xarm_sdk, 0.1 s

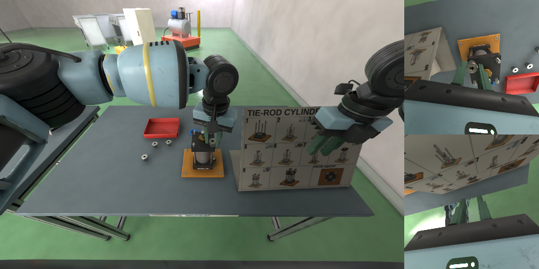R 417 -310 219, 0 1 -100, -7 -100 -1, 26. L 489 -33 177, 0 0 -100, 37 93 0, 25. Base. Head 0 45. Camera 192 0 503, 71 0 -71, 0 -100 0
right.set_servo_cartesian([417.0, -309.8, 219.2, -179.5, -0.1, -3.7])
right.set_gripper_position(198)
left.set_servo_cartesian([488.6, -33.3, 177.4, -180.0, 0.0, 158.5])
left.set_gripper_position(191)
base.move(0.0, 0.0, 0.0)
head.move(0.3, 45.0)

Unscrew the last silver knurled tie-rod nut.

right.set_servo_cartesian([416.7, -309.7, 219.7, -179.5, -0.2, -3.8])
left.set_servo_cartesian([487.6, -33.3, 177.4, -180.0, 0.0, 188.5])
left.set_gripper_position(137)
base.move(0.0, -0.1, 0.0)
